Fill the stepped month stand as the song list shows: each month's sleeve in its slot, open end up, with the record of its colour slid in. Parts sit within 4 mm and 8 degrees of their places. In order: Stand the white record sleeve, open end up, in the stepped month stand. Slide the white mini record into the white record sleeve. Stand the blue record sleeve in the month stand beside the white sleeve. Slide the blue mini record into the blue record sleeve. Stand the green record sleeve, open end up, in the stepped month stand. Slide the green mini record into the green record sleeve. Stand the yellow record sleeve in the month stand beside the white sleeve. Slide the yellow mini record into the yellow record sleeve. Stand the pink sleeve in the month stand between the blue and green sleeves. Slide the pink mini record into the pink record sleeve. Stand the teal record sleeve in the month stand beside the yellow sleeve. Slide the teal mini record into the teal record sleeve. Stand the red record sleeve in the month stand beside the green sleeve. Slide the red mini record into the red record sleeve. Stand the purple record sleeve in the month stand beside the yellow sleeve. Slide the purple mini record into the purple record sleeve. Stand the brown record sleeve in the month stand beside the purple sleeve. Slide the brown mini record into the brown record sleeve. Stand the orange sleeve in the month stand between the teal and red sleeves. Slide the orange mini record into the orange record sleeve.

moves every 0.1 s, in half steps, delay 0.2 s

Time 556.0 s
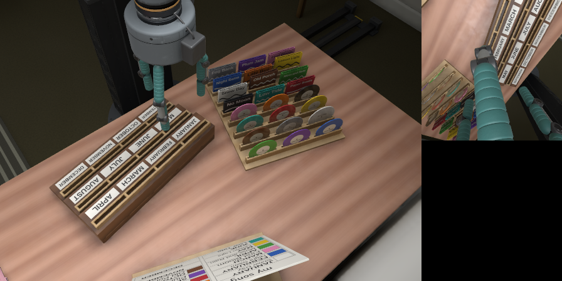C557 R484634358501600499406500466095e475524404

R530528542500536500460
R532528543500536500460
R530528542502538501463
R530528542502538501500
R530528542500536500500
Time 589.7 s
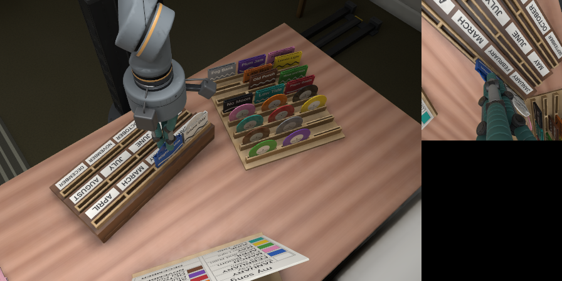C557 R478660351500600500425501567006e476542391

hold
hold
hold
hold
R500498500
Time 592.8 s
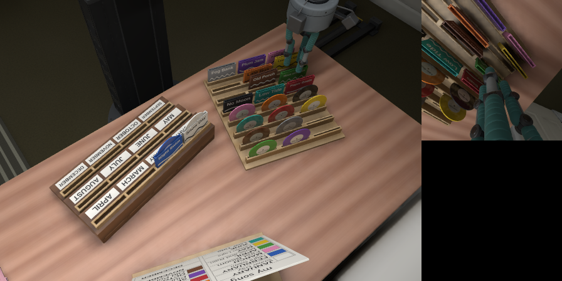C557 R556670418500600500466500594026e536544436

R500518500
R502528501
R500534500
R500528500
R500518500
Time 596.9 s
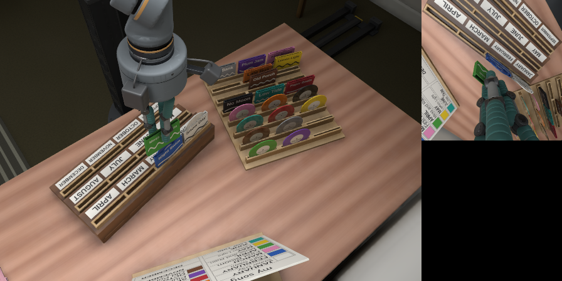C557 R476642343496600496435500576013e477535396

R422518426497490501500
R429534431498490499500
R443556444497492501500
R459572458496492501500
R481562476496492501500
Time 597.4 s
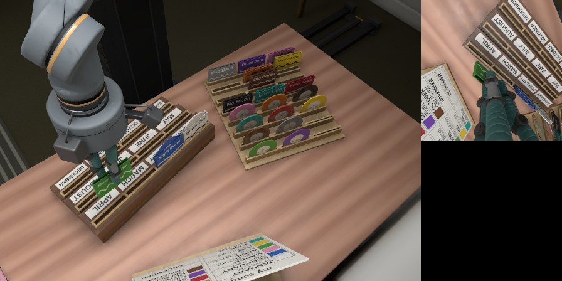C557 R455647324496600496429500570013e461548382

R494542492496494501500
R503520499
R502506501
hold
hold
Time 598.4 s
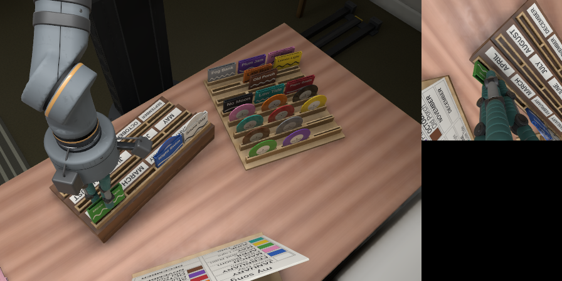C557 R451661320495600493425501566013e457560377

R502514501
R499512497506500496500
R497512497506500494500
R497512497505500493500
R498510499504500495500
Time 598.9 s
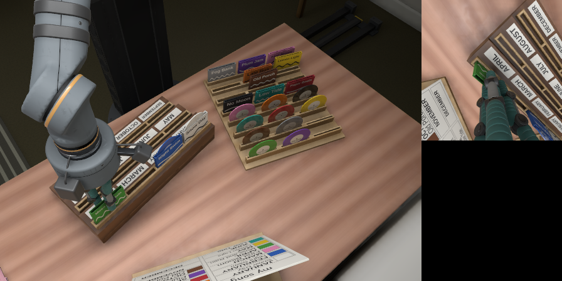C557 R451664320497600497425500566013e456564376

hold
R500502500
hold
hold
R500502500500500500512
hold
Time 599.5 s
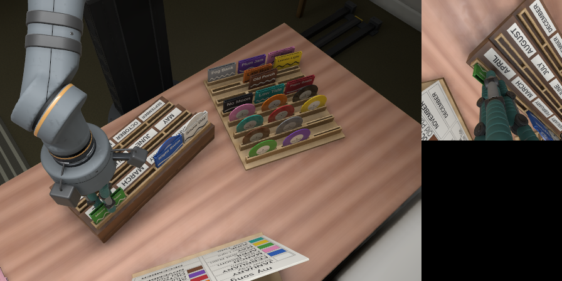C557 R451666320500600499425501566013e454568374

hold
hold
hold
hold
R500492500
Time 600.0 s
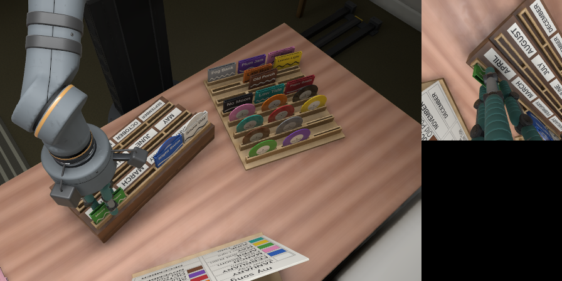C557 R451666320500600499425501566025e454568374

R501478498
R500454500500502500500
R501426503502506501500
R521426512502510501500
R556454528500512500500
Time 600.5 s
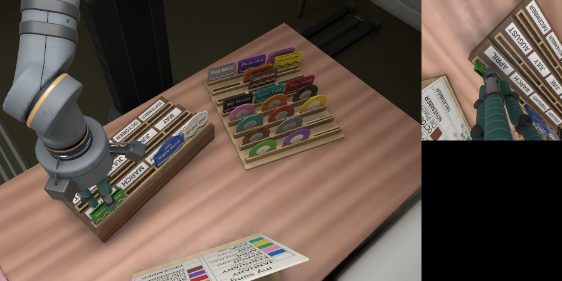C557 R451659320500600499426501567025e454564375

R583486541500512500500
R592504545502514501500
R592514547502514501500
R588516545502514501500
R591516544502514501500
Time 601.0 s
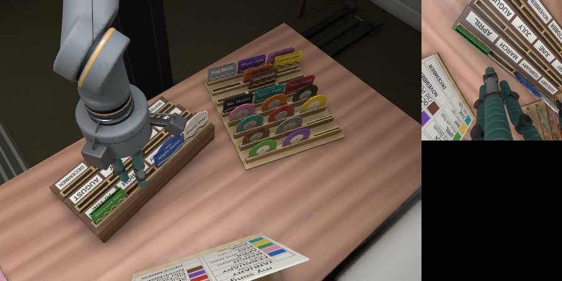C557 R469651329500600499435501576025e465551381

R592516545500514500500
R592516547500514500500
R590514546500514500500
R591514544500514500500
R591516544502514501500
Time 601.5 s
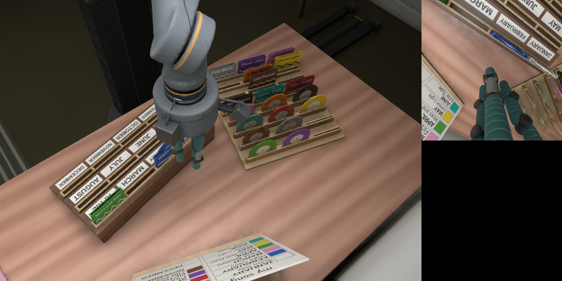C557 R494656341500600499446501584025e483547388

R590518546502514501500
R591518544500514500500
R587520543501514498500
R581524541501514498500
R564524530500512500500
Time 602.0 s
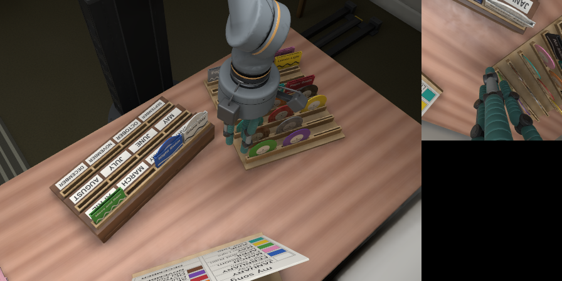C557 R519660354500600500458500591025e501549395

R542522519500508500500
R518516508498506499500
hold
hold
R500500500
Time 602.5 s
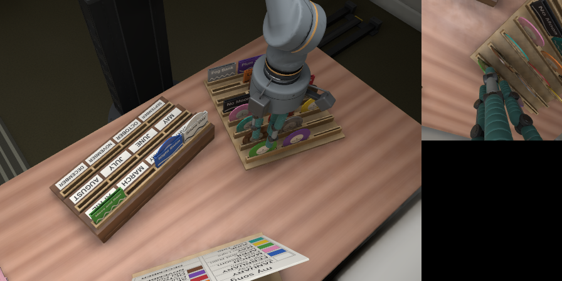C557 R531666360500600500466500594025e511553399

hold
R500504500
R499510502
R499518502
R499528502
R500530500
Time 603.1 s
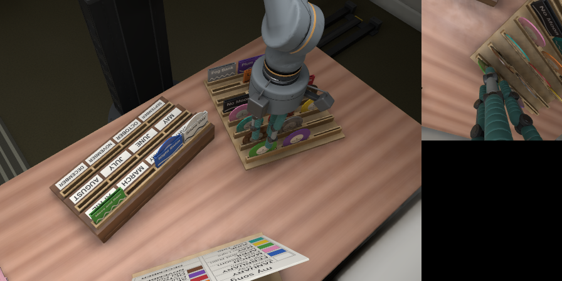C557 R531667360500600499466500594025e511553399

R501522498
R500512500
R500504500
hold
R500500500500498500481
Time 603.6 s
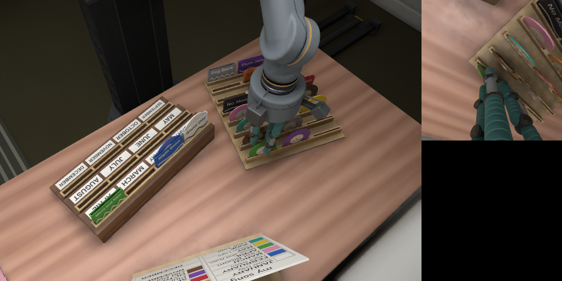C557 R531673360500600500466500594025e512558398

hold
hold
hold
hold
hold
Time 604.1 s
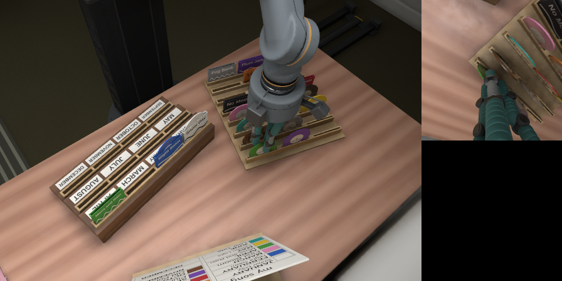C557 R531673360500600500465500594013e512558398

R500498500
R500482500502500501497
R498464499
R487440494500496500500
R471424486500492500500
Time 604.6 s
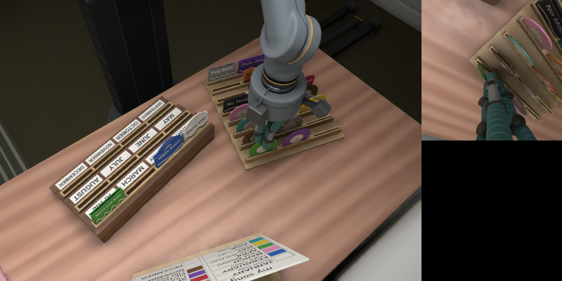C557 R531670360500600500465500594006e512557398

R440434471500490500500
R415458458500486500500
R403474451503484499500
R403478451503484499500
R404480452500484500500
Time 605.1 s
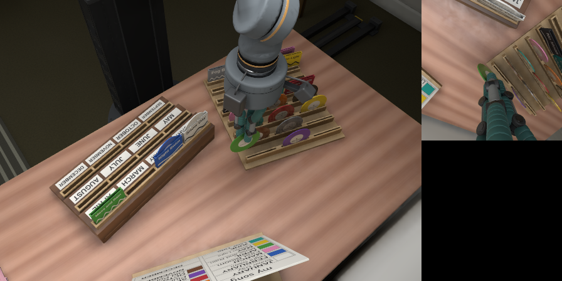C557 R517655353500600499456501590006e502546398

R404480452500484500500
R404480452500484500500
R401480451500484500500
R401480451500484500500
R403480451500486500500
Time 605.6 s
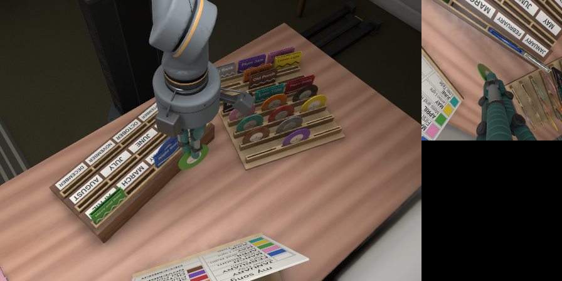C557 R490649339501600500443500582006e483545390

R405482450500486500500
R404484452500484500500
R406488453498484499500
R414494455498486499500
R439502468498488499500
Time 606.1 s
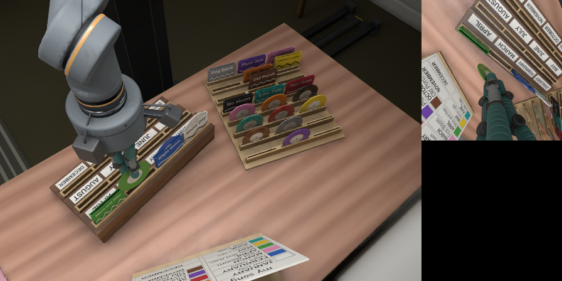C557 R463644326501600500431500572006e464549382

R464510481500490500500
R486508491
hold
R500500500497500501500
hold
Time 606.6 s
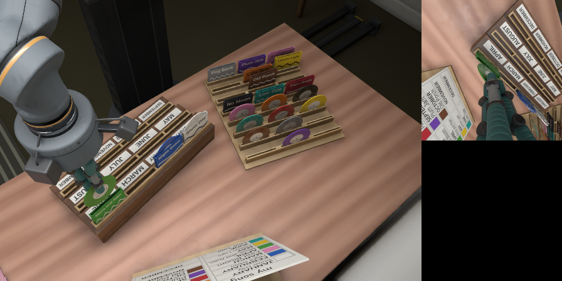C557 R451645320501600500425500566006e453558377

hold
R501506498
R500514500
R500518500
R500518500
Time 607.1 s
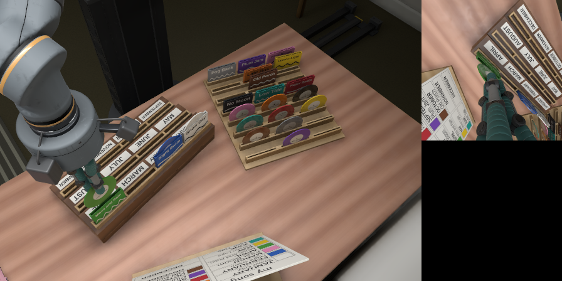C557 R451646320500600499425501566006e453557377

R500524500
R500532500
R500540500
R500542500
R500536500
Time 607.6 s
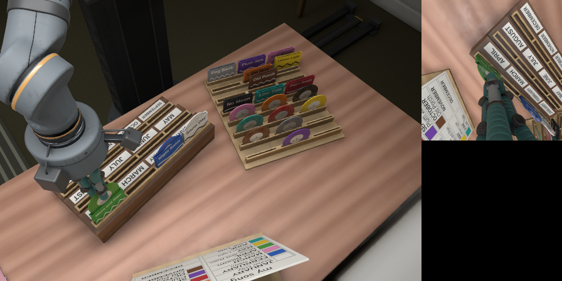C557 R451653320500600499425501566006e454560376

R500524500
R500510500
hold
hold
R501502498500500500520
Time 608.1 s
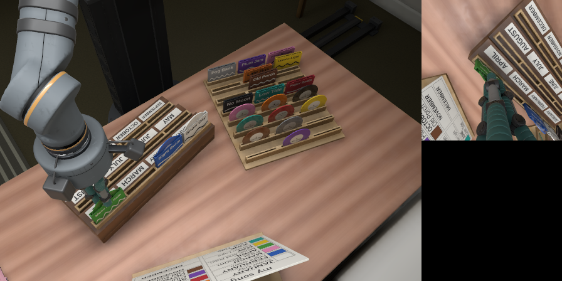C557 R451660320500600499425501566006e454564375

hold
hold
R500502500
hold
hold
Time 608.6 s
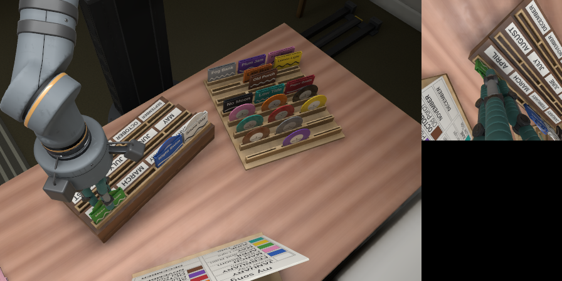C557 R451660319500600499425501566023e454565375

R500490500500500500540
R500476500500500500540
R512464513500502500540
R536460536498504499540
R559466556498506499540
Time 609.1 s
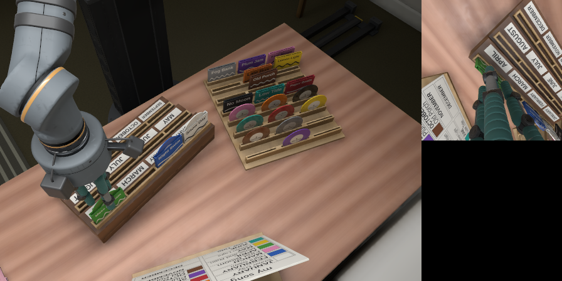C557 R451657320500600499425501567034e454563375

R571480571499508497540
R576490575499510497540
R575496577499512497537
R576498579498512499500
R576500579498510499500
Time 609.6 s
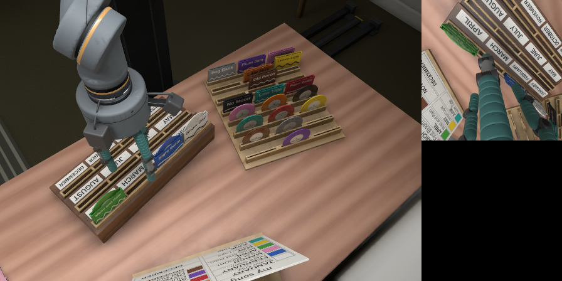C557 R468650336503600496431505572077e465544386

R577500577499510497500
R575500577499510497500
R575502577499510497500
R577504577499510497500e559486554
R576504575499510497500e558488554
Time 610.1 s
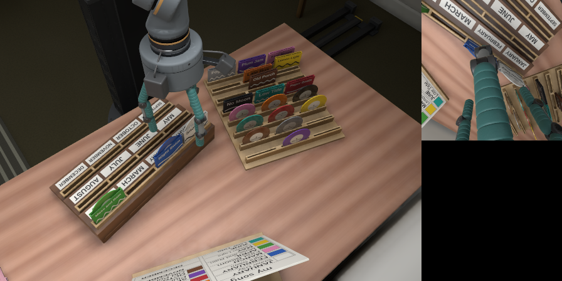C557 R489650358504600492439509579101e481533401

R576504575498510499500
R576506575498510499500
R575508577499510497500
R575508577499510497500
R576508575498510499500
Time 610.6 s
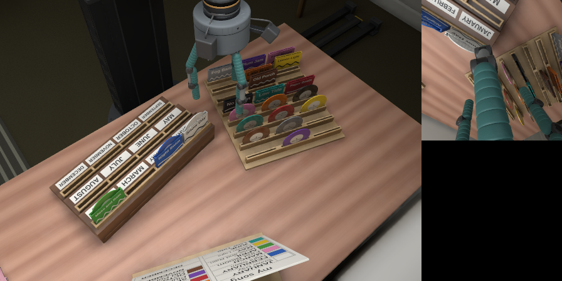C557 R510652379505599489447512584101e496529416

R574510574496510499500
R574512574496510499500
R574514574496510499500
R574516574497512497500
R576520575497512497500
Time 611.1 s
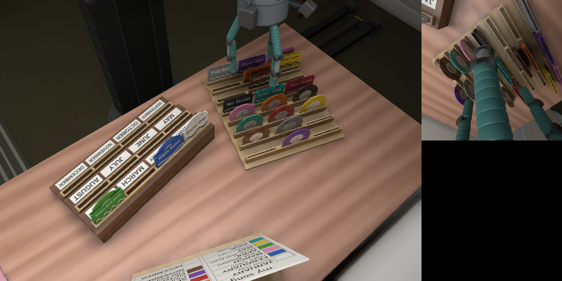C557 R531654399506599485456516588101e512529432

R573524572496510499500
R569532569496510499500
R563540562497512497500
R548540546497510497500
R527536526496506499500
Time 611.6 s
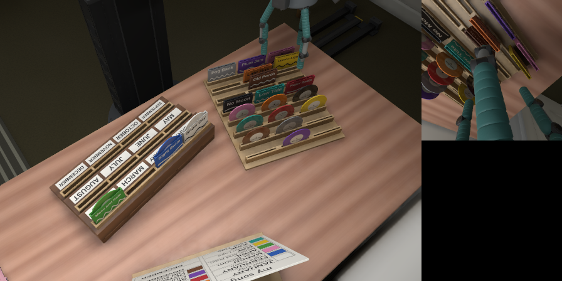C557 R551662419506598482466519592101e526536452

R509524510498504499500
R501510503
hold
hold
R501504503
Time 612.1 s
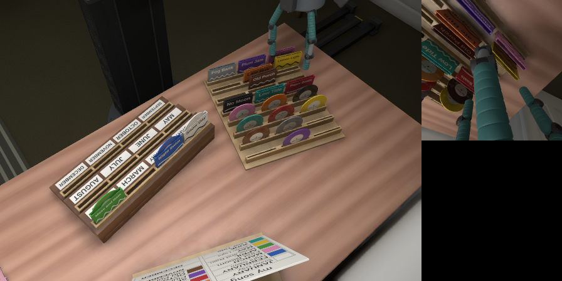C557 R556669425506598480470521593101e531545459

R501512503
R499522502
R499530502
R500524500
R500516500
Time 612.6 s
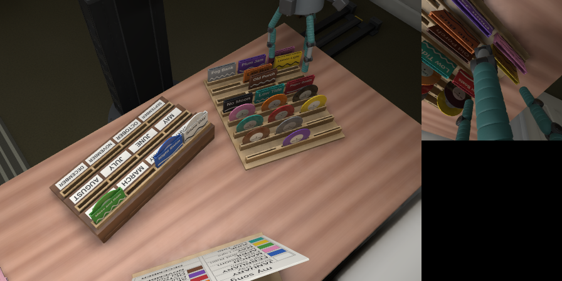C557 R556672425506598480470520593101e531547459

hold
hold
hold
R500500500500500500489
hold
hold
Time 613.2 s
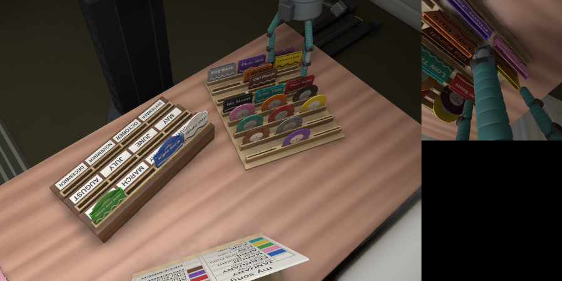C557 R556675425506598480470521593101e532550459

hold
R500498500
R500490500
R500482500
R500476500
